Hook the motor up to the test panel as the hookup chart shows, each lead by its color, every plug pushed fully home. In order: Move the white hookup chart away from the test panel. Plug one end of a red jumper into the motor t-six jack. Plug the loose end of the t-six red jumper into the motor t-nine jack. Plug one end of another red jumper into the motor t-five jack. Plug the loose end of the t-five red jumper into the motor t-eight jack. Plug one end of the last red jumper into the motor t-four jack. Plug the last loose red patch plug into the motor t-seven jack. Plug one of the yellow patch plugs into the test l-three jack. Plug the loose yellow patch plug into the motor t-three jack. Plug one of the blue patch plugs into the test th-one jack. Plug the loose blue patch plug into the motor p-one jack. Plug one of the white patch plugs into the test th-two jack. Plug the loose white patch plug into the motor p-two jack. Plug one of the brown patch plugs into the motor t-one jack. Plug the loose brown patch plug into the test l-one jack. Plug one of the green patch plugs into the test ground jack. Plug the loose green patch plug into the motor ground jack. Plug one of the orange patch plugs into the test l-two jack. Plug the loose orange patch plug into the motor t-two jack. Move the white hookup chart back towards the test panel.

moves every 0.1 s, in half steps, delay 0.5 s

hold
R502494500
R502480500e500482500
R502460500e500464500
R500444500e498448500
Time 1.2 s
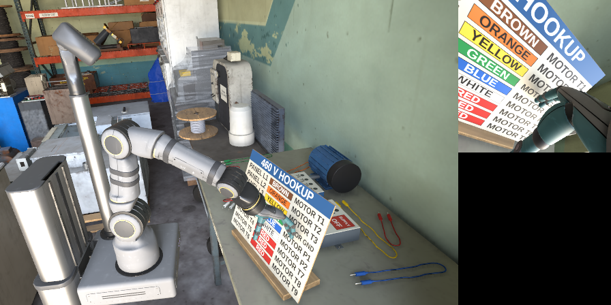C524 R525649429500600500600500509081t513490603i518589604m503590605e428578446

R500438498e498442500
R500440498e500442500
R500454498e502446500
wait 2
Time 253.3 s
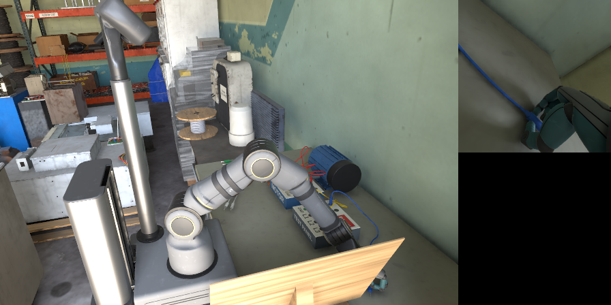C524 R595695420500600500592500461003t514526591i515548592m506537562e518589427

Rt501508497i501492497
Rm500500497
hold
hold
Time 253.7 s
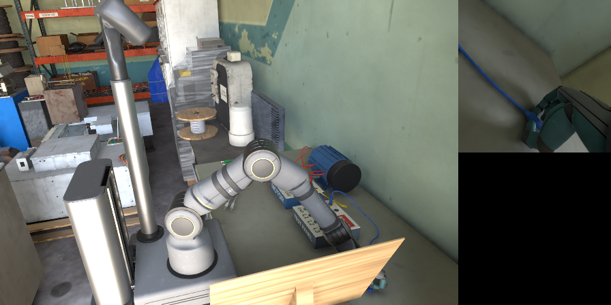C524 R594695420500600500592500461002t515527589i516547590m506537560e518589427

R502492498m500500498
R500482500
R500462500500504500500
R496444504500508500500m500501498
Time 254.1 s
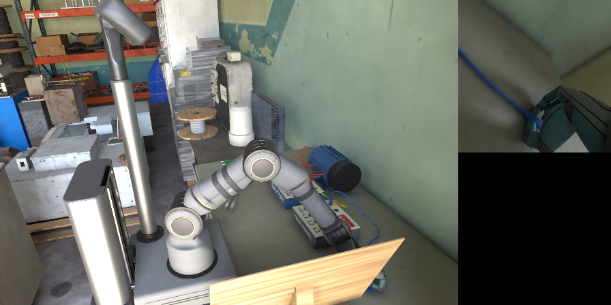C524 R594695421500600500592500461002t514527590i516547591m506537556e518589427

R489426511500520500500
R477418517500534500500
R458424534500552500500
R439436550500566500500
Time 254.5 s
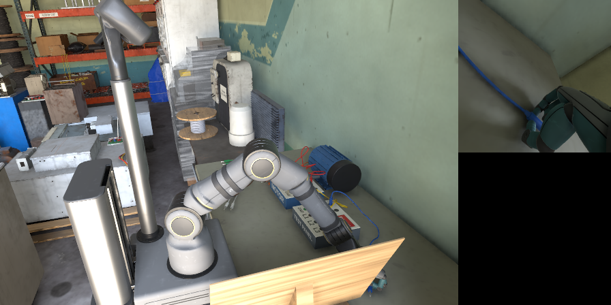C524 R594694420500600500592500461002t514527590i516547591m506537554e517588427

R421456565500576500500
R410474575500582500500
R402494578500586502500
R402510578500586502500
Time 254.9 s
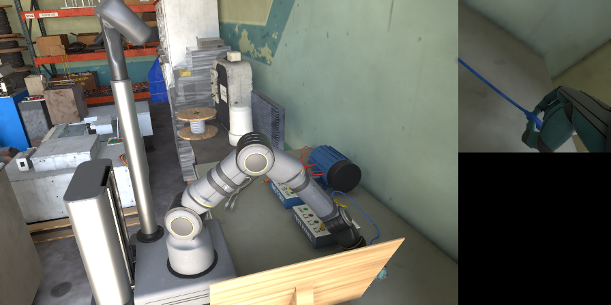C524 R593683422500600500587500451002t514527590i516547591m506538553e511582428

R410528569500582502500e511516551
R417544559498576502500
R426556540498562502500
R431562526498546502500
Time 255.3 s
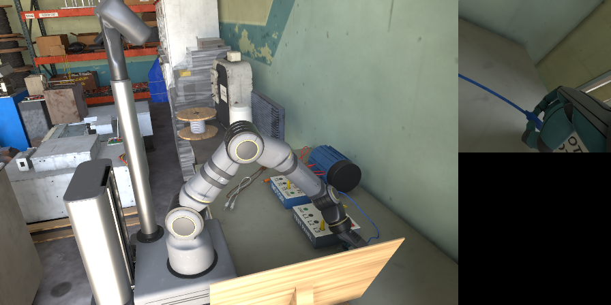C524 R582677431501600500562500422002t514527590i516547591m506538553e506578434

R435560512500528500500
R434554502500516500500
R438544495
R444538493
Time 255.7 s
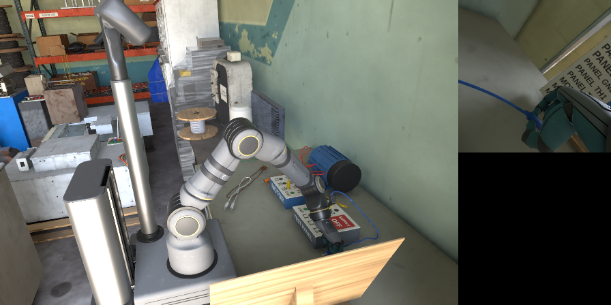C524 R568680442500600501525500403002t514527590i516547591m506538553e508580441

R456528494
R468522496
R480512497
hold
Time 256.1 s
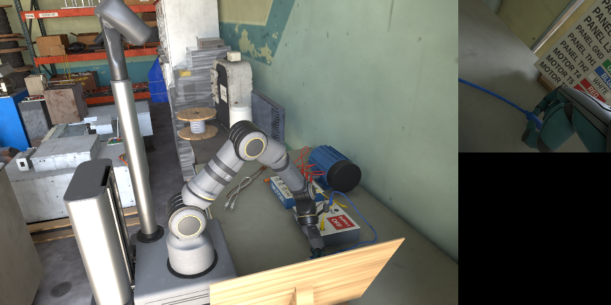C524 R558689444500600500509500400002t514527590i516547591m506538553e510582444

hold
hold
hold
Rt501506498i501494497
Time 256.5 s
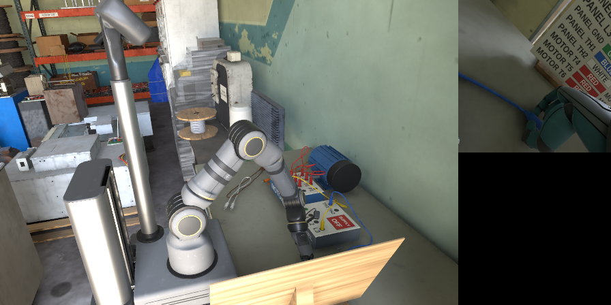C524 R551694443500600500508500400002t514527590i516547591m506538553e509582445

Rt500502499i500498499
Rt500499500i500501500
Rt500499500
Rt500498500i500502500
Rt500497500i500502500
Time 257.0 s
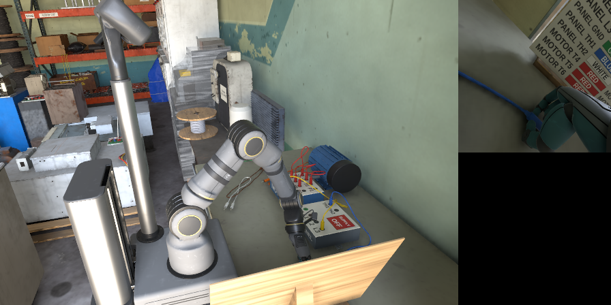C524 R550694443500600500508500400002t514527590i516547591m506538553e509582445

Rt500494501i499507500m500500501
Rt499491501i498512500m500499505
Rt500494500i499510500m500498506
Rt500498499i499506500m500499506
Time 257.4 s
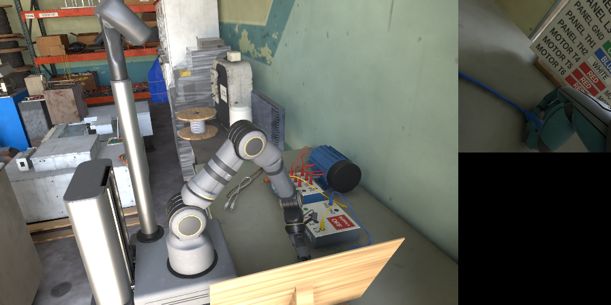C524 R550694443500600500508500400005t514526590i515548591m506538553e509582445

Rm500500505
Rt500501500
Rm500500503
hold
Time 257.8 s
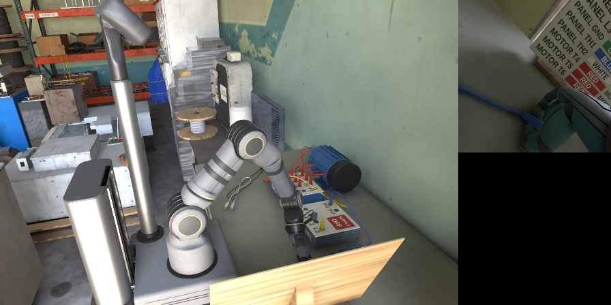C524 R550694443500600500508500400016t514519591i514557592m506537555e509582445

hold
hold
R502498498
R502492500
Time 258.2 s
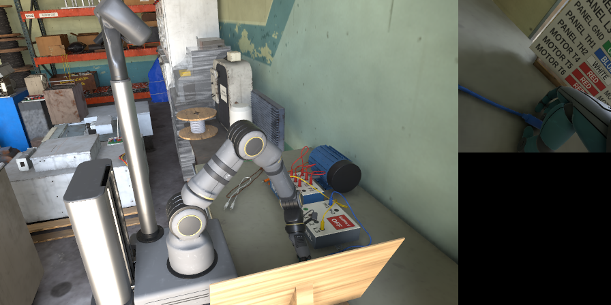C524 R550694443500600500508500400018t514518591i514561592m506536562e509582445

R506482500500498500500
R518466505504492496500
R539452512507484490500
R567440524515470481500
R596434535519458473500
R617428546522446467500
R629426551524436465500
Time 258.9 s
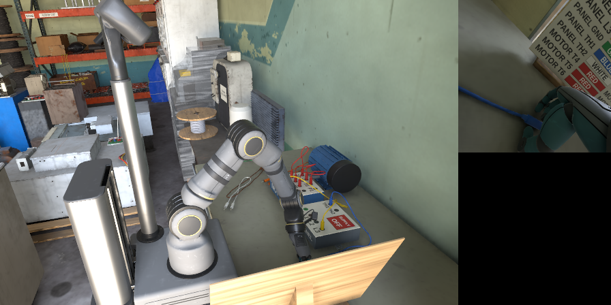C524 R551693443500600500509500400018t514518591i514561592m506536562e508581444

R629422557524430465500
R624420559520426465500
R612418560516422465500
R600416561512420465500
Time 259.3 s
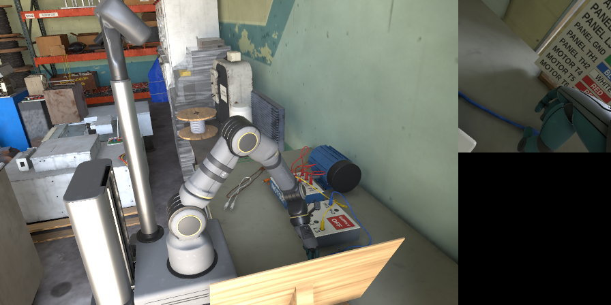C524 R561685447509599508524505403018t514518591i514561592m506536562e504577442

R585418559508418467500
R571420558504416468500
R557426555500414470500
R543434552496414472500
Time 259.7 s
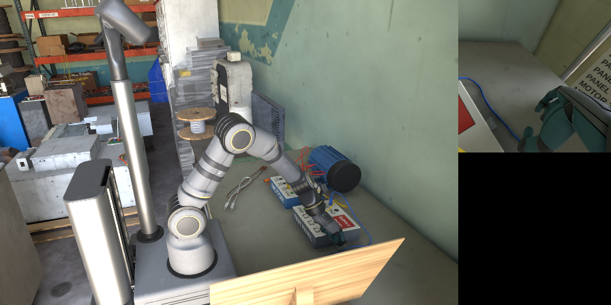C524 R580673456521595524557509418018t514518591i514561592m506536562e501575439

R529444546493414476500
R516456541489414479500
R504468534487414483500
R493478526487416485500
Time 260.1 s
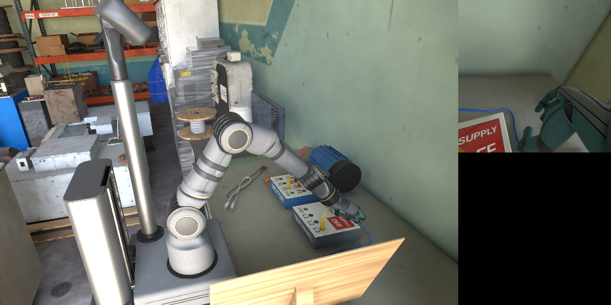C524 R593661466523590537586499449018t514518591i514561592m506536562e500574437

R481492517485416489500
R470506508485416491500
R460518498484416495500
R451528487484416499500
